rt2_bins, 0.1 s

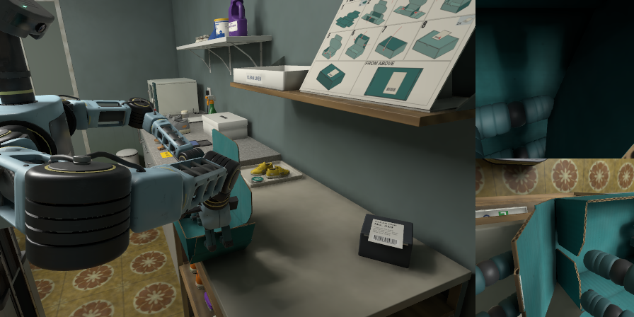R 412 -169 996, 0 45 -89, 1 89 45, 41, tips 19 -29 113, 19 28 113, -19 28 113, -19 -28 113. L 440 117 873, 0 0 -100, 0 100 0, 0, tips 19 6 107, 19 -7 107, -19 -7 107, -19 6 107. Base. Camera 257 -784 1403, 33 88 -33, 93 -37 -4

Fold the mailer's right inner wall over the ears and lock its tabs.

0 128 141 132 125 128 128 161 128 128 128 128 128 128 128 128 128 128 128 128 128 128 128 128 128 128 255 128 128 128 128 128 128 128 128 128 128 128 128 128 128 128
